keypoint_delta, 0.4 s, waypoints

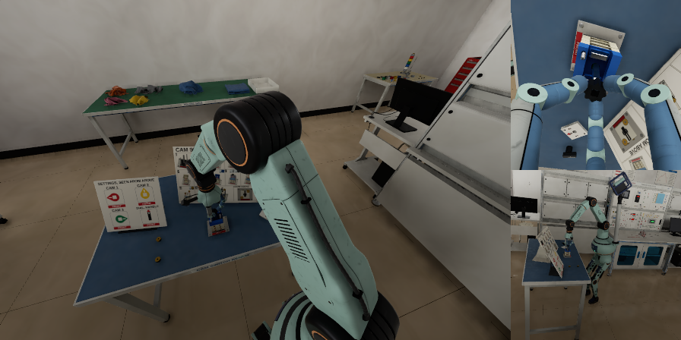R -175 615 418, 0 100 1, -2 -1 100, 20, tips 0 -19 147, 15 9 147, -16 9 147. Base. Camera 748, 0 68 74, 100 0 0

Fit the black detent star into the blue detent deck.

R498503499500499514500499485t500506498i492495496m508496496 B500500500
